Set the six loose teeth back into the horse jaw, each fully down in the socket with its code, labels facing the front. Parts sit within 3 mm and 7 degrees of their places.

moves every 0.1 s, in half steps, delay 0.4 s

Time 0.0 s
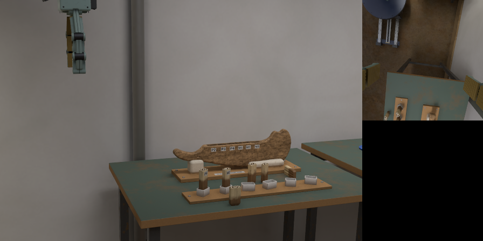C512 R430533577500600500470500595176e383389487

hold
B503500500
B510500500
B521500500
B531500500
B540500500
B547500499
B554500499
B558500500
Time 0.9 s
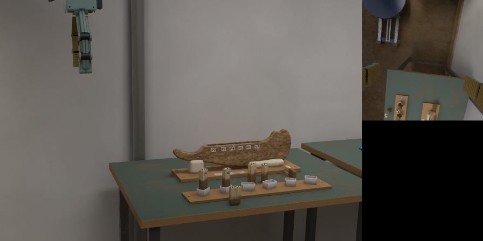C512 R435533579501600500470500595176e387389488

B561500500
B562500500
B561500500
B559501500
B555501499
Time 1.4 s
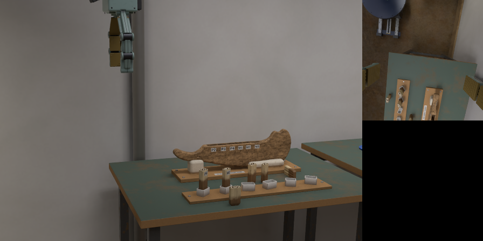C512 R463533588500600500470500595176e413389496

B549499499
B541500500
B533501500
B524500500
B514500500
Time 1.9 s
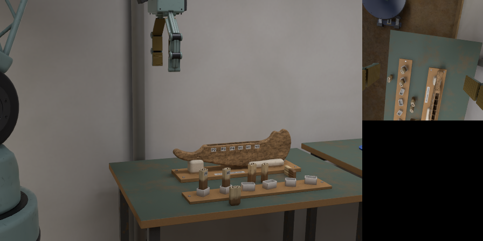C512 R494533598500600500470500595176e445389506

hold
hold
hold
hold
hold
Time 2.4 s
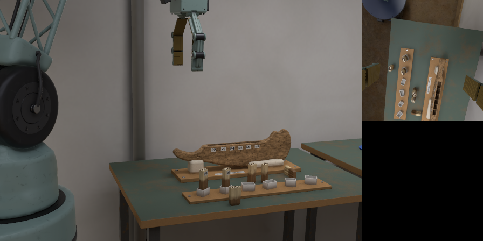C512 R508533602499600500470500595176e461389511

R503510502503498499460
R508522502504496498460
R514540504508492498460
R520556505512488495460
R530574501518484489460
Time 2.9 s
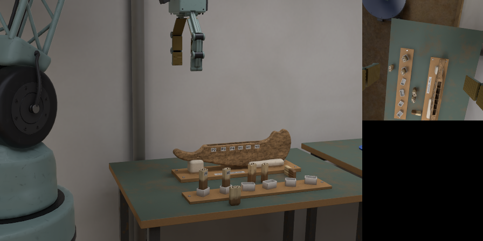C512 R507533602500600500470500595176e460389511

R533584499522480485460
R538582490524478482460
R540578484524478479460
R541570473523480476460
R541564466521480473463
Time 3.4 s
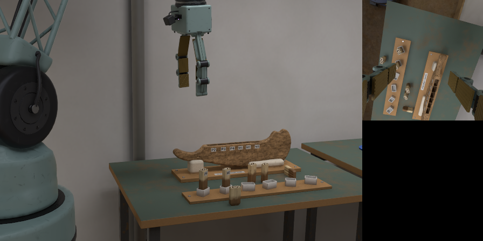C512 R512546603503600509461493592120e464391513

R539558458516482472500
R535554451512484472500
R534552446507484472500
R535550440503486474500
R527542449500490479500
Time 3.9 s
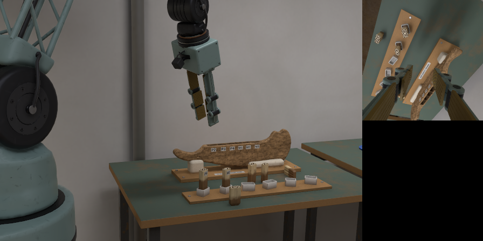C512 R524569597520592533439486578042e470393514

R519532460498494483500
R512522472498498487500
R506514482498498492500
hold
hold
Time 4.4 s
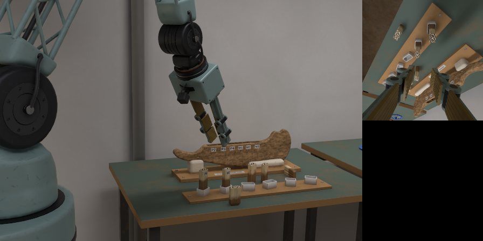C512 R531582584534584542427496568040e479398518

hold
hold
R502508501
R504516505
R507532508
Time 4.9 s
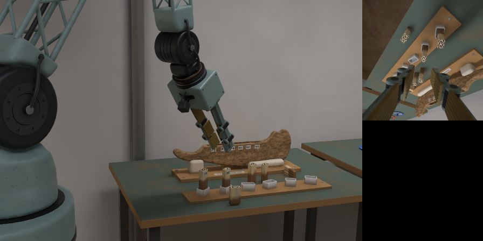C512 R532584580537583542426500567040e482400520

R509544512
R512556516
R514560515
R513552514
R510540511
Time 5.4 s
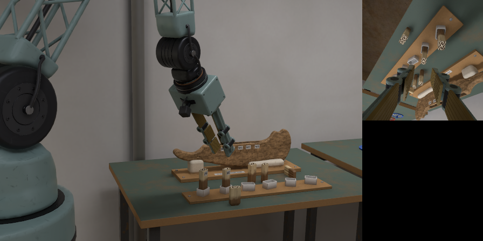C512 R534589582537583541426500567040e484403523

R505526507
R504518505
hold
hold
hold
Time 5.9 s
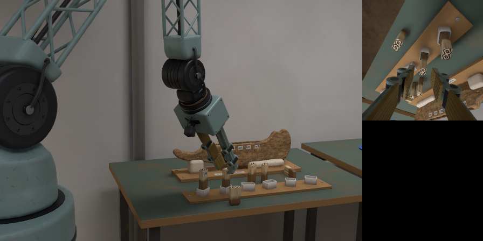C512 R537603585537583541426500567040e493415535

R500502500500500500460
hold
R500500500
hold
hold
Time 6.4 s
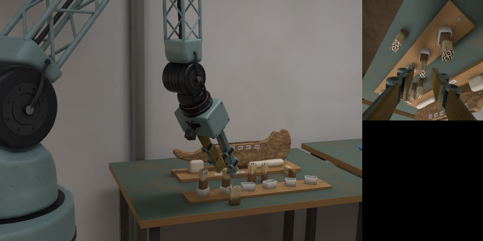C512 R537604586537583541426500567040e495417537

hold
hold
hold
hold
hold
hold
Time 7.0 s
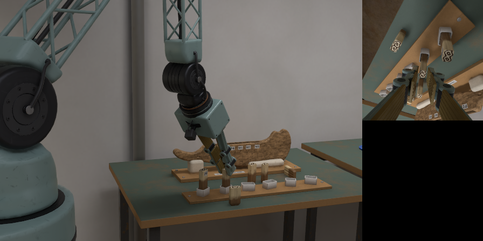C512 R537604586537583541426500567015e495417537

hold
R500490500
R500478500
R501458503
R504442509499502502500
R510430527499506502500
R518428548500512500500
R521444556498514499500
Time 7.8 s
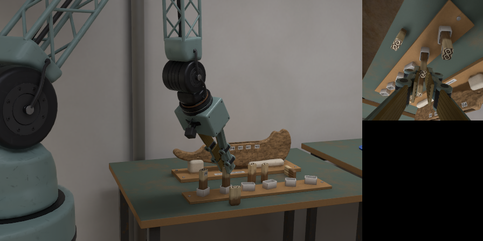C512 R537603586537583541426500567014e494415535

R520462553499514497500
R520474553502514497500
R519478551504514498500
R518482548503512499500
R518484548501512498500
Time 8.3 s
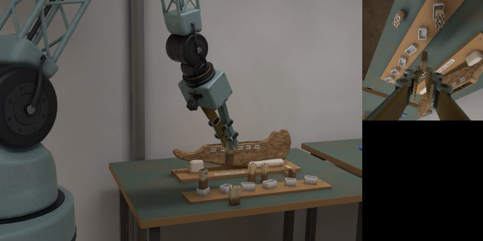C512 R541585595539584537431500573014e483404527

R518486548501512498500
R517488550501512498500
R519488551501512498500
R521488556501514498500
R523490560503514499500
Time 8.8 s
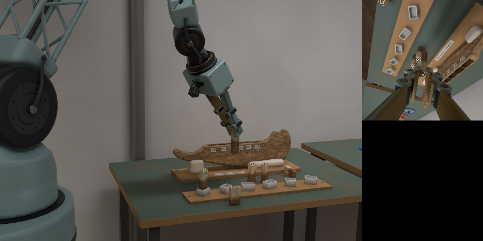C512 R546580609544584533441500581014e479406532

R525492568503516499500
R529492577502520497500
R530496584502520497500
R527500576502518497500
R526500559504514498500
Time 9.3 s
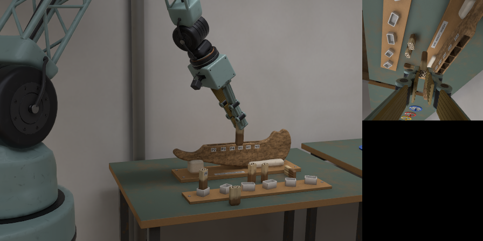C512 R551577624548584526452500587014e478411540

R516502540505508496500
R510502522504504498500
R504500509
hold
hold
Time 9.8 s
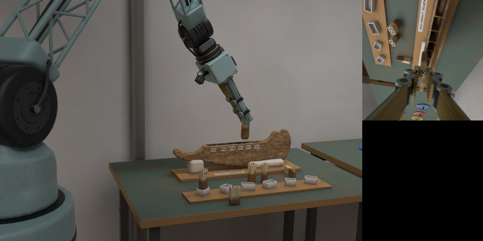C512 R558577642551584517467501594014e478423553

R501500498
hold
R500502500
R500510500
R500518500501500498500
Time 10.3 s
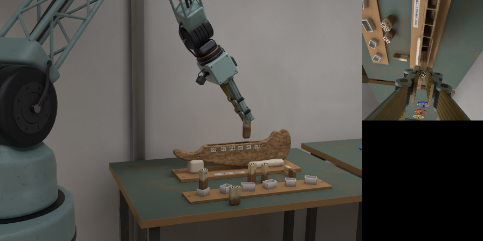C512 R559577646552583517469499595014e479425555

R500524500
R500526500
R502528501
R500532500
R500536500
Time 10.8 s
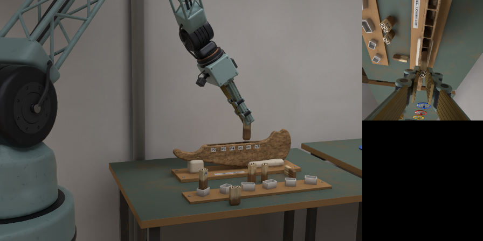C512 R560579646553583517470499595014e479426556

R500538500
R500532500
R500520500500500500525
hold
hold
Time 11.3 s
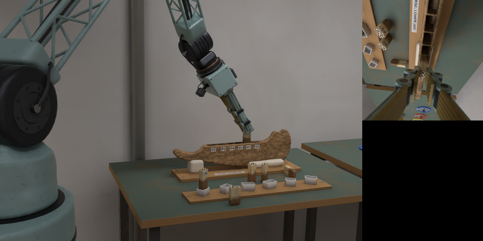C512 R560588646553583518470499595014e481430560

hold
R500502500
hold
hold
hold
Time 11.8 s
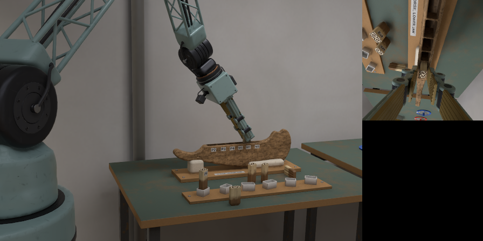C512 R560593646553583517470499595024e482433562

hold
R497490498
R491478495500498500500
R485462489
R481450482501496498500
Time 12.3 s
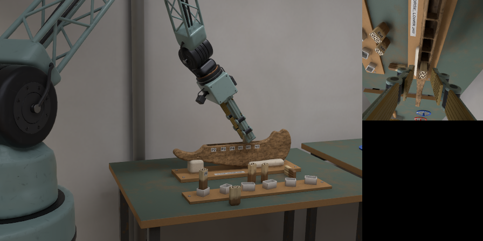C512 R560593646553583517470499595040e482433562

R476444465500488496500
R476450449500482496500
R486474448500482496500
R495496453502484497500
R498512460501486498500
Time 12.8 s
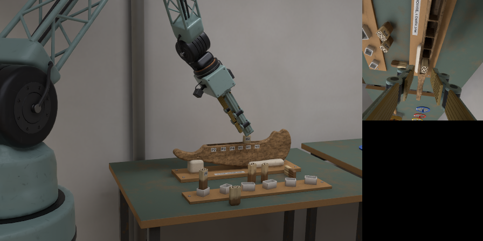C512 R557585644553582519468499595040e479427557

R500512461499486497500
R502518464500486496500
R504522465502486497500
R503524467501486498500
R505524468499486497500
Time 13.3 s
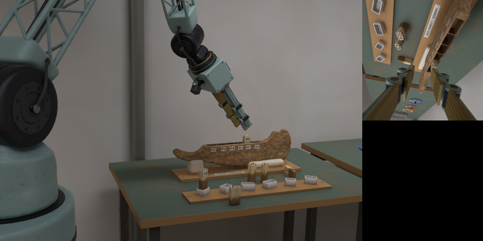C512 R553579631553579530453499588040e477416546

R506528466502486497500
R508532466502486497500
R509536464502484497500
R509540464502482497500
R513544461504482498500
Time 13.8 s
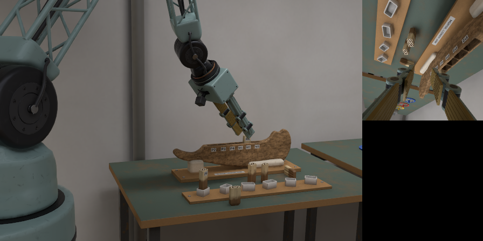C512 R554585622551577538441500581040e483415542

R511540474504486498500
R505528487503492499500
R501512494
hold
R500500500
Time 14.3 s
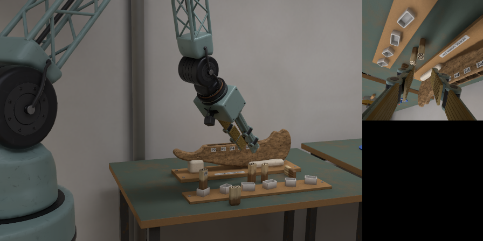C512 R557595612548574548429500570040e495421541

hold
hold
R502504501
R502510504
R508522507
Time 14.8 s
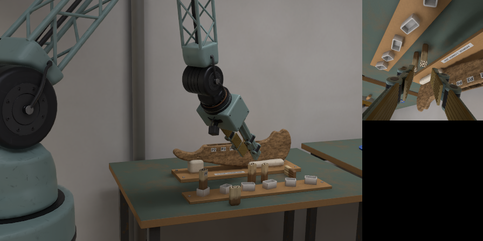C512 R557599610546573550427500568040e499424542

R512532512
R514534513
R511530513
R507522508
R504518505
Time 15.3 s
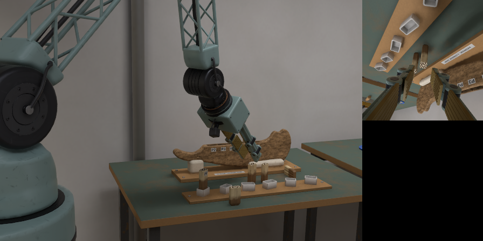C512 R558601610546573550427500568040e500426543

R503506502
R502502501
hold
R500500500500500500460
hold
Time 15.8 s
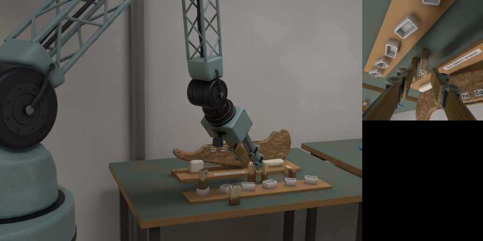C512 R561609613546573550427500568040e504433548

hold
hold
hold
hold
hold
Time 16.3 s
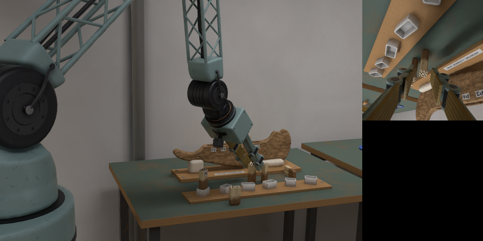C512 R561609614546573550427500568033e504433548

hold
R500490500
R499478502500496500500
R496458502500488500500
R494446506500480500500
R493448508499470502500
R493456512501464503500
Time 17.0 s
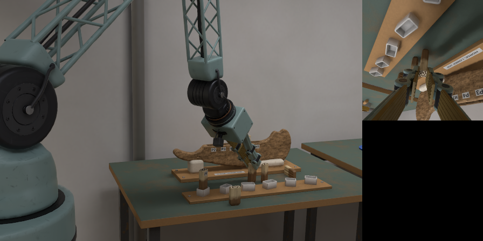C512 R561608614546573550426500568017e504432547

R491466511502464501500
R489472510502464501500
R491476511502464501500
R492478509501464503500
R490480508501464503500
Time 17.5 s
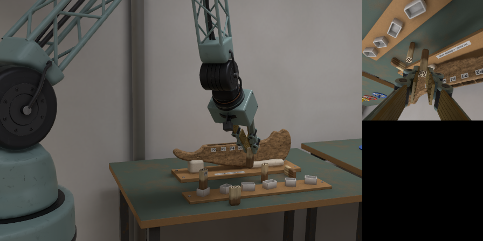C512 R559595616533574559413501549017e504423537

R489482510502464501500
R491482511502462501500
R491484511502462501500
R491486511501462503500
R489484515501458503500
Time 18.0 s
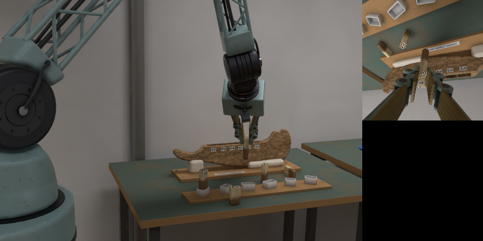C512 R557589619513574566402501518017e509420528

R489484515502454501500
R487486514502452501500
R487486518502450501500
R486484520502446501500
R486486520501446503500
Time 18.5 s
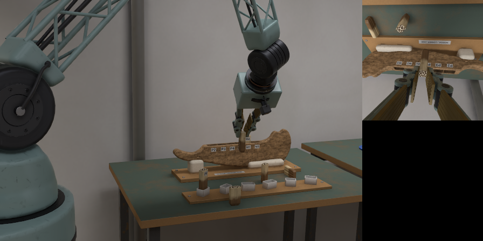C512 R554584623487574566402501480017e515422524

R484488519502448504500
R483490520503448502500
R482490522503446502500
R484492523502446501500
R484494523502448501500
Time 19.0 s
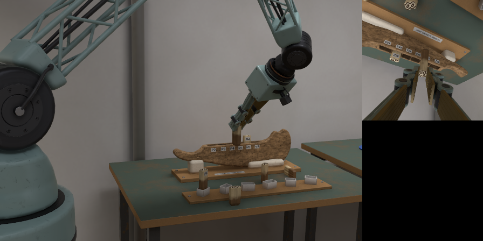C512 R550580627457574551423500436017e523432529

R482494522503448502500
R482496522502448504500
R482498522501448503500
R481500521501448503500
R479502520501450503500
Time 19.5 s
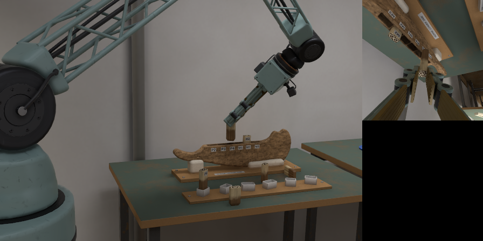C512 R546577633438574524465500406017e527449542

R482506519501456503500
R484508516500464504500
R488510512500476504500
R492512507501486503500
R496508502501492503500
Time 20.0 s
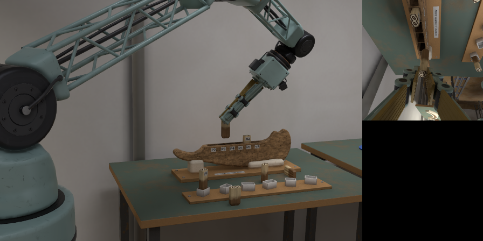C512 R542576638434574492513501401017e526471559

hold
hold
R497500501
hold
hold
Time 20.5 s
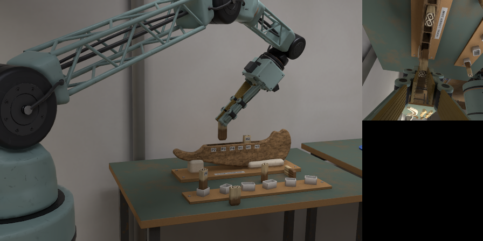C512 R541579640435573480530501405017e524485568

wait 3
R499508502
R499516502
R500522500
R501524498
R500526500
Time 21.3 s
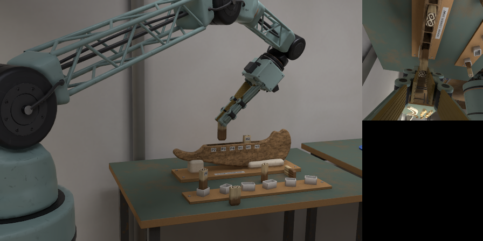C512 R540579640435573480530501404017e524486568

R500530500
R500534500
R500536500
R500530500
R500522500501502498523
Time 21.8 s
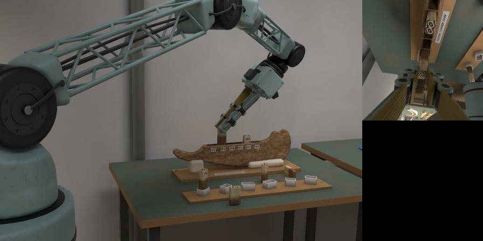C512 R540585640434573480530501405017e525489568

R500512500
hold
hold
hold
hold
